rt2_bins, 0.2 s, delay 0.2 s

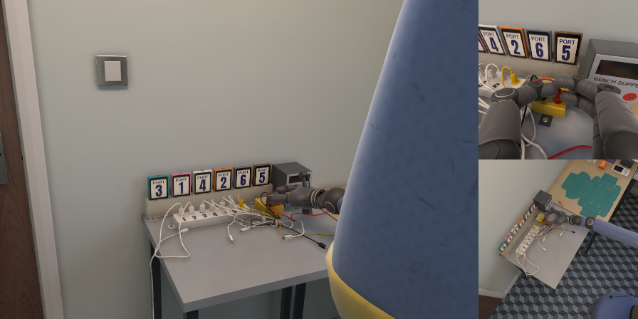R 850 -632 67, 95 -14 -28, -15 -99 -2, 0, tips 0 -12 159, 15 4 158, -15 14 162. Base. Camera 48 349 602, 67 -67 -31, -70 -72 4

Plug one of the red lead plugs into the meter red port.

0 128 128 125 128 128 128 255 128 128 128 128 128 128 128 128 128 128 128 128
